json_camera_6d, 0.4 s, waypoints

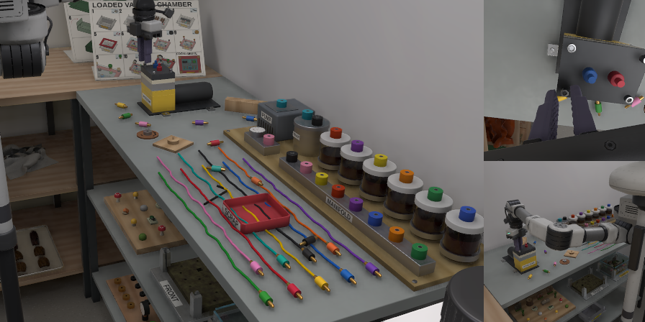R -300 -319 1945, -5 91 42, 74 31 -59, 16. Base. Camera 680, 5 -91 -41
{"arm": {"position": [-0.300, -0.319, 1.945], "rotation": [0.668, -0.283, 0.688, 0.743, 0.309, -0.594], "gripper": 0.016}, "base": [0.000, 0.000, 0.000]}

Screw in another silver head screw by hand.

{"arm": {"position": [-0.301, -0.316, 1.946], "rotation": [-0.079, -0.419, 0.904, 0.996, 0.010, 0.092], "gripper": 0.016}, "base": [0.000, 0.000, 0.000]}
